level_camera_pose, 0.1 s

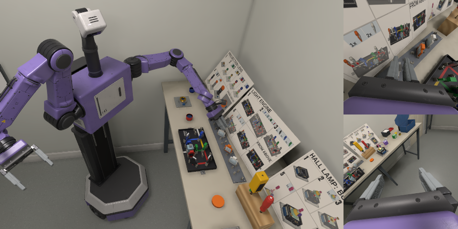R -428 675 395, 75 50 -44, -56 11 -82, 94. L 348 912 873, 58 64 -50, -66 0 -75, 17. Base. Camera 1000, 3 69 73, 100 -5 0
R393669349575550456444511418094 L587728468558564450434500425017 B500500500

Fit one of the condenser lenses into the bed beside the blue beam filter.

L587729468
